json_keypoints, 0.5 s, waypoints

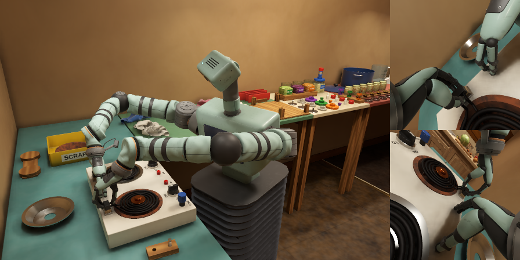R 549 -213 73, 0 1 -100, 50 87 1, 80, tips 13 -7 104, 20 86 106, 6 85 105. L 601 -94 94, 0 0 -100, -94 33 0, 19, tips 13 -24 105, 20 -55 106, 6 -56 106. Base. Camera 981 645 663, -68 -63 -37, -69 73 1
{"right": {"points": [548.9, -213.7, 193.2, 524.7, -256.4, 72.8, 574.2, -169.6, 73.5], "thumb": [12.7, -7.0, 104.2], "index": [20.0, 85.6, 105.5], "middle": [5.8, 85.3, 104.8]}, "left": {"points": [601.2, -93.9, 214.0, 582.3, -87.7, 94.1, 619.3, -100.8, 94.0], "thumb": [12.6, -23.7, 104.8], "index": [20.2, -55.3, 105.9], "middle": [5.7, -55.9, 106.1]}, "base": [0.0, 0.0, 0.000]}

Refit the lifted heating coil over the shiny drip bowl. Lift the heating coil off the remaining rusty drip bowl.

{"right": {"points": [549.1, -214.1, 188.0, 524.5, -256.8, 67.7, 574.3, -170.0, 68.3], "thumb": [12.8, -7.1, 104.0], "index": [19.9, 85.6, 105.6], "middle": [5.7, 85.9, 105.2]}, "left": {"points": [600.2, -94.2, 213.3, 591.3, -90.7, 93.3, 610.1, -97.4, 93.3], "thumb": [15.0, -46.6, 96.7], "index": [18.7, -48.6, 102.5], "middle": [4.7, -45.4, 101.0]}, "base": [0.1, 0.1, 0.001]}
